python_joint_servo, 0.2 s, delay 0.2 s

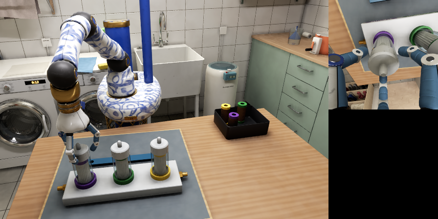R joints 25 46 25 67 -19 71 -53, 624 -118 1032, 1 0 -100, 61 79 0, 66, tips 0 -41 146, 36 20 146, -36 21 146. Torso joints 584. Base. Camera 1278 70 1507, -88 11 -47, 13 99 -2
arm.servo_j([0.445, 0.796, 0.439, 1.173, -0.332, 1.231, -0.930])
arm.gripper.move(0.066)
arm.move_thumb(0.000, -0.041, 0.146)
arm.move_index(0.036, 0.020, 0.146)
arm.move_middle(-0.036, 0.021, 0.146)
torso.move(0.584)
base.move(0.000, 0.000, 0.000)

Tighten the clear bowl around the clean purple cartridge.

arm.servo_j([0.528, 0.834, 0.610, 1.172, -0.470, 1.262, -1.766])
arm.gripper.move(0.067)
